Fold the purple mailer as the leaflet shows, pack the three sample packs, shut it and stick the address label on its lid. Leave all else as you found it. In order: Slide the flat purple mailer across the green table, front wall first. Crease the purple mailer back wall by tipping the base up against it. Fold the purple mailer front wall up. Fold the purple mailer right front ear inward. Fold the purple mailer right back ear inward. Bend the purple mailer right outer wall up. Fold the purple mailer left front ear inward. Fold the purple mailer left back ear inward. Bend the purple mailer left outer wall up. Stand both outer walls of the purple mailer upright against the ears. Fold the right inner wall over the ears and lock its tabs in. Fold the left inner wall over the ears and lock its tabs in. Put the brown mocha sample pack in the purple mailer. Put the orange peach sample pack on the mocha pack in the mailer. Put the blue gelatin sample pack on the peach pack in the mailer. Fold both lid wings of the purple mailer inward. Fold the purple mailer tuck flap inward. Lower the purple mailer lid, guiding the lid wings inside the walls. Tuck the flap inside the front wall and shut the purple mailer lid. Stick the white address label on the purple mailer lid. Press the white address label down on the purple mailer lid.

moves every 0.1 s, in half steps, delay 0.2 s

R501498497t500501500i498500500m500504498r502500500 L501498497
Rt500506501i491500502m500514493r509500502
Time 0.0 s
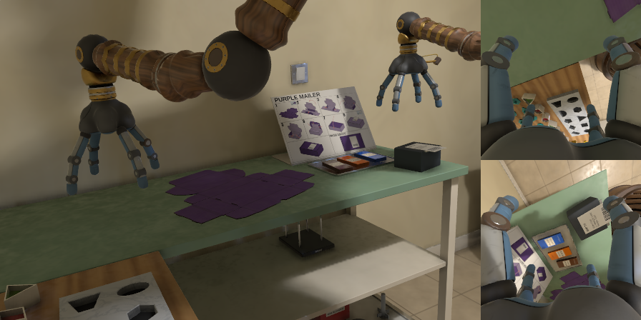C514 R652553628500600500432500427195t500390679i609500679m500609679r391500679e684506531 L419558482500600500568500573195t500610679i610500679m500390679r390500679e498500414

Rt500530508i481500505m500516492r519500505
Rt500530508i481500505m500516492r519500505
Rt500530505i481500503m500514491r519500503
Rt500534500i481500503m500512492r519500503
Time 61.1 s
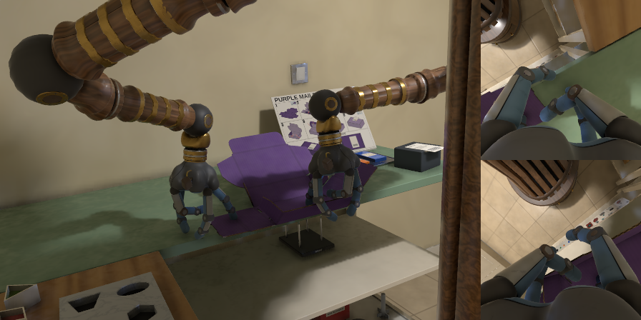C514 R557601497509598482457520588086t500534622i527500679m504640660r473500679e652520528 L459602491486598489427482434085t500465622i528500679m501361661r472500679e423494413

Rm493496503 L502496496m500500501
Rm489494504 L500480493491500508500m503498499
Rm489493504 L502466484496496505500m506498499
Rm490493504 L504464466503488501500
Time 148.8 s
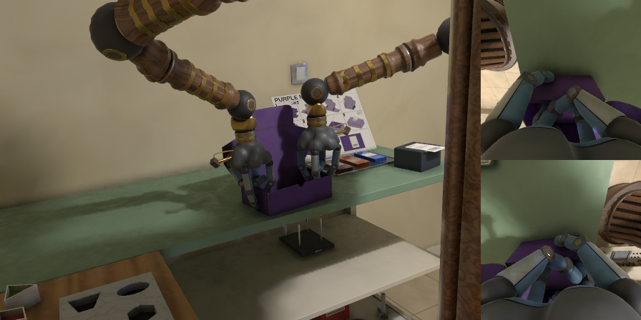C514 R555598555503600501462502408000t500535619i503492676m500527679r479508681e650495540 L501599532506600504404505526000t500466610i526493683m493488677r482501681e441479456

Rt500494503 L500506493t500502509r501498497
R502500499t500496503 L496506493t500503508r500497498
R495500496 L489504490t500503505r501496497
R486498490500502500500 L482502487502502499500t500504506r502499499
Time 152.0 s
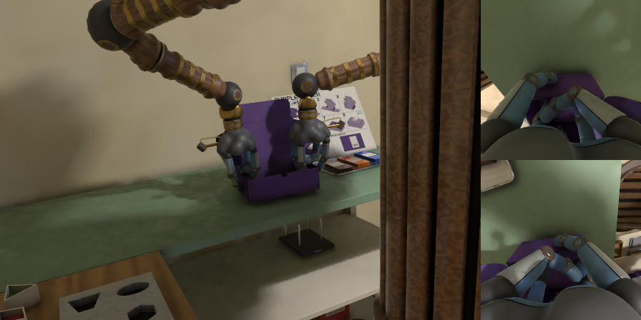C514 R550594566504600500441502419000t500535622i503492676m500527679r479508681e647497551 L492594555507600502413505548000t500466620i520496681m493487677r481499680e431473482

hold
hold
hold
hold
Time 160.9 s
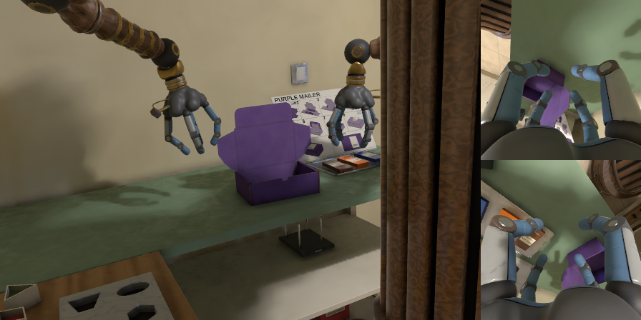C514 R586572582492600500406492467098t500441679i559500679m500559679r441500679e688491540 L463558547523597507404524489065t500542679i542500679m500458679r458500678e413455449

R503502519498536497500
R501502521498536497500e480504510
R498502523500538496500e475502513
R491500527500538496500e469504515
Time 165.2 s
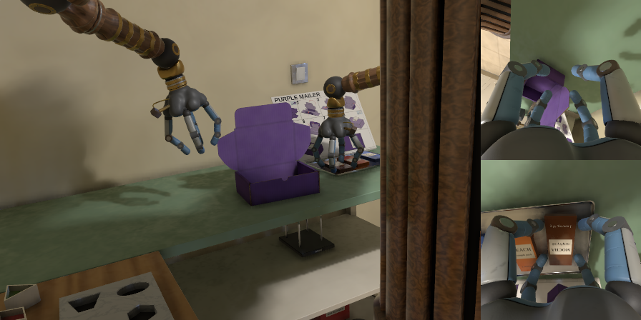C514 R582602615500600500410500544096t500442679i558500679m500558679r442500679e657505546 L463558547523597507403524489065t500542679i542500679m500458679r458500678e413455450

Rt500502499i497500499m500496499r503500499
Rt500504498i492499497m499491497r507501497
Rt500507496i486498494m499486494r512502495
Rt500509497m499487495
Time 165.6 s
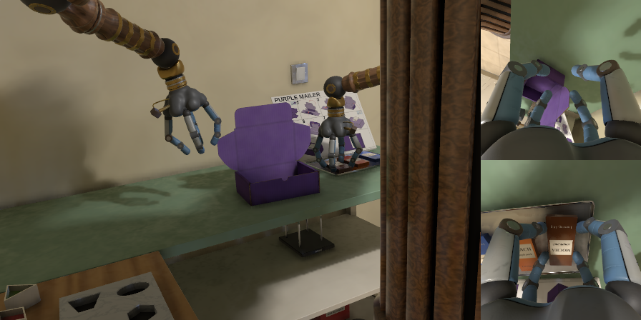C514 R582602615500600500410500544080t500450679i551501680m501550680r450499680e657504546 L463558547523597507403524489065t500542679i542500679m500458679r458500678e413455450

Ri488497496
Ri489496497m497490497r511503497
Rr511504497
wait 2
Ri489495497m496490497
R503492498
R503484498
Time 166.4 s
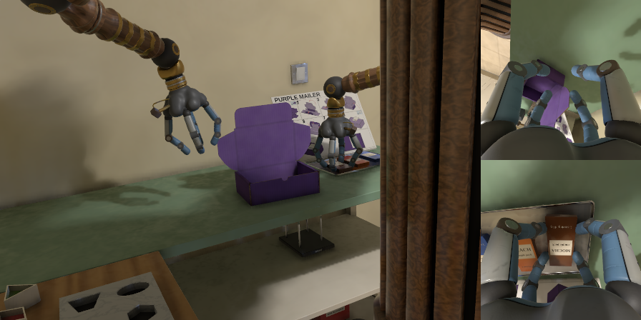C514 R582602615500600500410500544077t500451678i549501678m502548678r451499678e657505546 L463558547523597507403524489065t500542679i542500679m500458679r458500678e413455449

R502470499i489494497m495490497r511504497
R502454499
R499436491e508468512
R495424477
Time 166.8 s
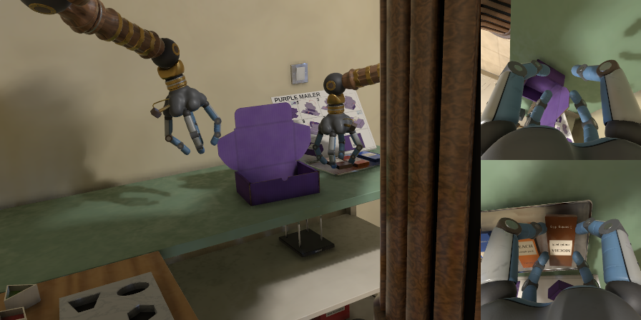C514 R582598615500600500410500545077t500451678i549501678m502548678r451499678e658503547 L463558547523597507403524489065t500542679i542500679m500458679r458500678e413455449

R492422458i489493497m494490497r511505497
R488424441
R500436429498498501500e534480497
R521450422498492501500e550484489
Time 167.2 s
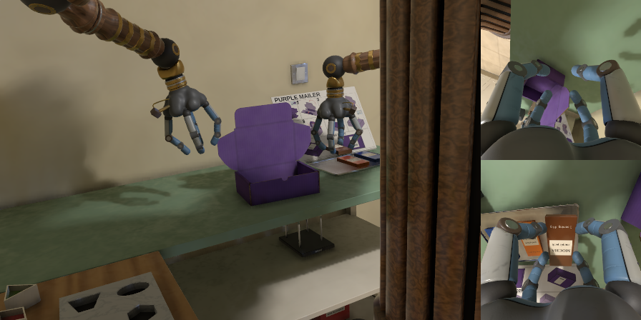C514 R580582609500600501410500545077t500451679i549501678m501548678r451499678e664497548 L463558547523597507404524489065t500542679i542500679m500458679r458500678e413455449

R540468422500484500500i489492497e561494480
R548484424500476500500e564498473
R535490425500470500500e551498476
R508490424502468499500e527496487
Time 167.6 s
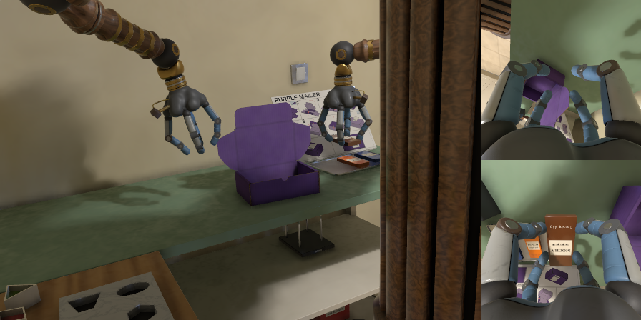C514 R585573593500600502407499537077t500451679i549500678m502548678r451499678e676494545 L463558547524597507404524489065t500542679i542500679m500458679r458500678e413455449

R475490431502466499500m493490497r511506497e495498503
R444490443502468499500e469496518
R436492460500474500500e454494525
R449494476500482500500
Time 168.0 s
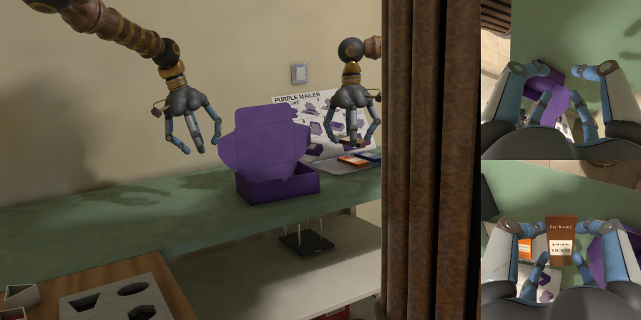C514 R584570578499600505401499513077t500451679i549500678m501548678r451499678e684493541 L463558547523597507403524489065t500542679i542500679m500458679r458500678e413455450

R468496487500490500500
Ri490492497m492490497
hold
hold
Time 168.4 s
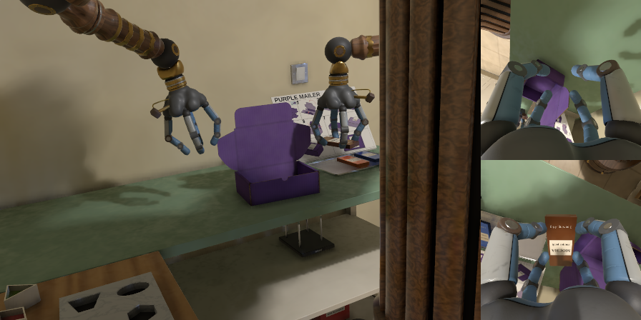C514 R573570573499600505400499502077t500451679i549500678m501548678r451499678e676492545 L463558548523597507404524489065t500542679i542500679m500458679r458500678e413455450

hold
R490498495501506502500
R477498491501514502500
R459500484501526502500
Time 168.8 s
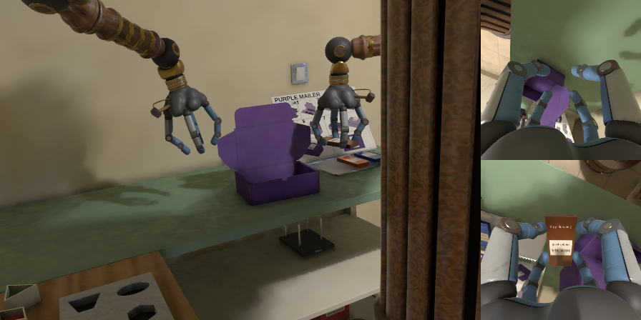C514 R574569573499600505400499502077t500451679i549500678m501548678r451499678e676492545 L463558547523597507403524489065t500542679i542500679m500458679r458500678e413455450

R445502478501534502500
R438502478502536503500
R437500479502538503500e440520510
R435502477499536503500e435516511
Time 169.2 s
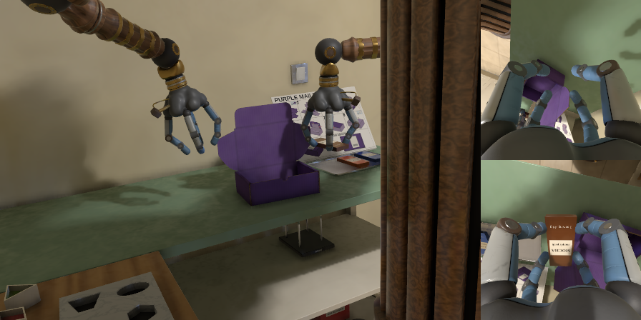C514 R563570570499600506403497523077t500451679i549500678m501548678r451499678e669495547 L463558547523597507403524489065t500542679i542500679m500458679r458500678e413455450

R429504479500530504500e430518509
R414508481501518502500e412514511
R402510484m492490497r511507496e398508511
R399522487e399508505
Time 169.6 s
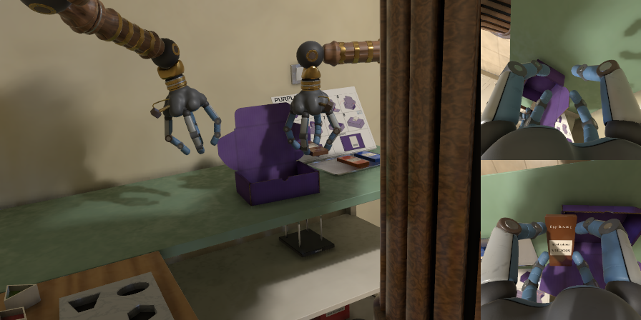C514 R550571566498600506411496545077t500451679i549500678m501548678r451499678e655500549 L463558547523597507403524489065t500542679i542500679m500458679r458500678e413455450

R406536491e406512498
R429550496e422520490 L503498498
R451560501499498503500e442524487
R472560504498498501500
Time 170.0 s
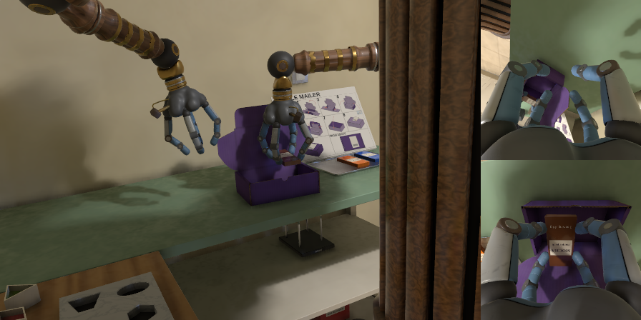C514 R528576564499600506412497547077t500451679i549500678m501548678r451499678e633501550 L463558547523597507403524489065t500542679i542500679m500458679r458500678e413455450

R485556503498500501500
R494550502
R501544502498500501500
R504542502
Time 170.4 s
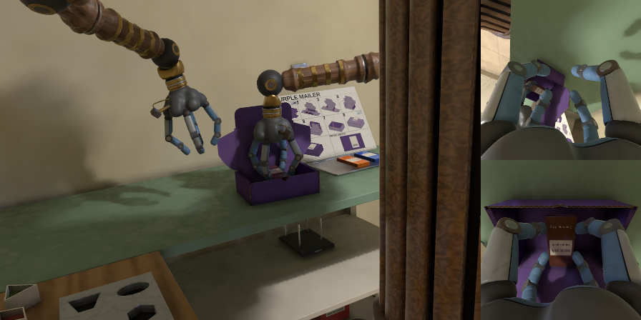C514 R520591564500600504412498547077t500451679i549500678m501548678r451499678e623507547 L463558547523597507403524489065t500542679i542500679m500458679r458500678e413455450

R504540502e490514492
R506530501e492508495
R504520500498500501500
hold
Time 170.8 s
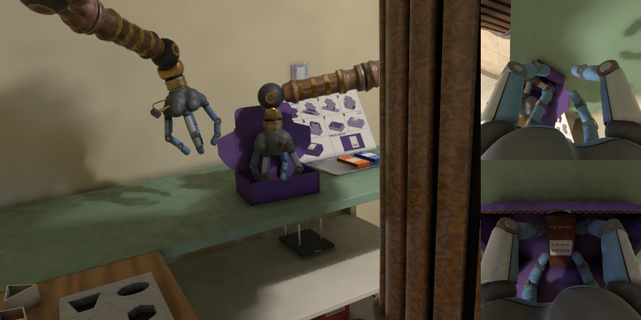C514 R520600565500600503412498547077t500451679i549500678m501548678r451499678e622511545 L463558547523597507403524489065t500542679i542500679m500458679r458500678e413455450

R502500499
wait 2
Rt500507498i492496498m496493498r508504498
Rt500502499i497498499m498497499r503502499
Rt500499500i501500500m500501500r499500500
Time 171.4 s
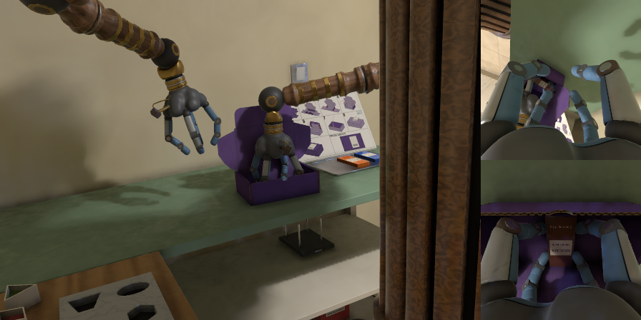C514 R520602565499600502412498547077t500451679i549500678m501548678r451499678e622512545 L463558547523597507403524489065t500542679i542500679m500458679r458500678e413455450

Rt500499500i501499500r499500500
Rt500498500i502499500m499502500r498501500
Rt500498500i502499500m499502500r497501500
Rt500494500i506499500m499507500r494501500
Rt500492500i508499500m498510500r492501500
Rt500494500i506499500m499507500r494501500
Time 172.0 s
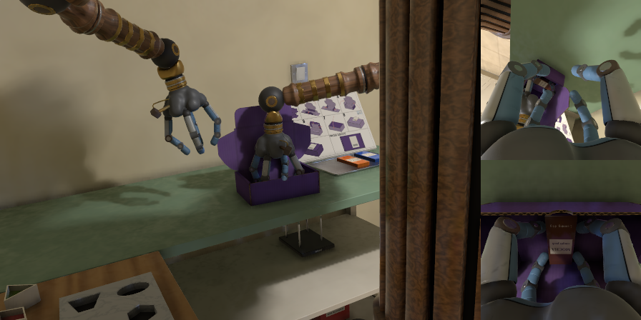C514 R520602565499600502412498547084t500447679i552501678m502551678r448499678e622512545 L463558547523597507403524489065t500542679i542500679m500458679r458500678e413455450

Rt500498500
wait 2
R503496498
R502486496r500501501
R502470496503500501500
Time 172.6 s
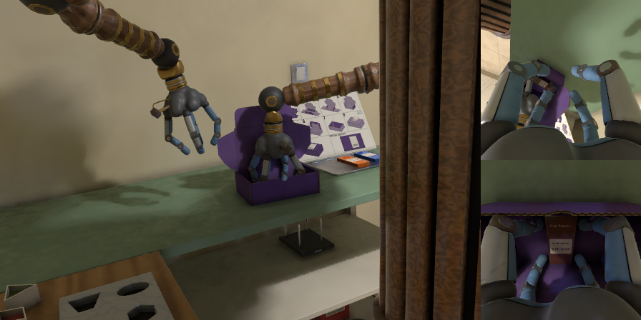C514 R520602565499600502412498547098t500441679i559500678m501559678r441500678e622512545 L463558547523597507403524489065t500542679i542500679m500458679r458500678e413455450

R501448494
R504428495503500501500e505470516
R516416495503500501500e519462519
R534412494503500501500e538464518
